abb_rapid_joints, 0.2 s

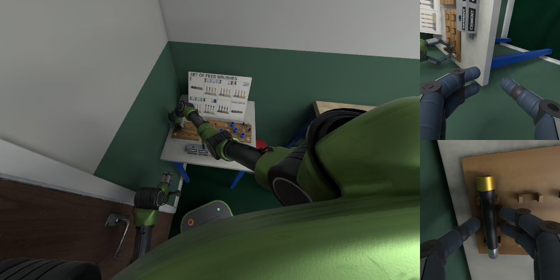R joints -11 38 45 42 -56 114, 713 -27 29, 6 11 -99, -49 -86 -12, 25, tips 0 -21 145, 12 20 146, -12 21 147. L joints -25 -31 137 0 -97 -1, 350 93 113, 67 -33 -66, -60 29 -75, 26, tips 0 22 145, 12 -21 147, -12 -21 147. Torso joints 705. Base. Head -22 60. Camera 95 -25 845, 46 -19 -87, -38 -92 0
T_ROB_R: MoveAbsJ [-10.5,37.5,45.3,42.3,-56.5,114.3], vmax, fine, tool0;
T_ROB_R: g_MoveTo 24.8;
T_ROB_R: Set_thumb [0.0,-21.4,145.0];
T_ROB_R: Set_index [11.5,20.4,146.3];
T_ROB_R: Set_middle [-11.5,20.6,146.7];
T_ROB_L: MoveAbsJ [-25.2,-31.3,137.2,0.2,-97.5,-0.6], vmax, fine, tool0;
T_ROB_L: g_MoveTo 25.7;
T_ROB_L: Set_thumb [0.0,22.0,145.2];
T_ROB_L: Set_index [11.5,-20.8,146.6];
T_ROB_L: Set_middle [-11.5,-20.8,146.6];
Set_torso [705.4];
Set_base [0.0,0.0,0.0];
Set_head [-22.5,59.8];

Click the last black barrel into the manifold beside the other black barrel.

T_ROB_R: g_MoveTo 16.3;
T_ROB_R: Set_thumb [0.0,-17.5,145.0];
T_ROB_R: Set_index [11.5,16.5,146.3];
T_ROB_R: Set_middle [-11.5,15.6,146.7];
T_ROB_L: g_MoveTo 26.0;
T_ROB_L: Set_thumb [0.0,22.3,145.3];
T_ROB_L: Set_index [11.5,-20.8,147.0];
T_ROB_L: Set_middle [-11.5,-20.8,147.0];
Set_base [0.1,0.0,0.0];
Set_head [-22.3,59.7];
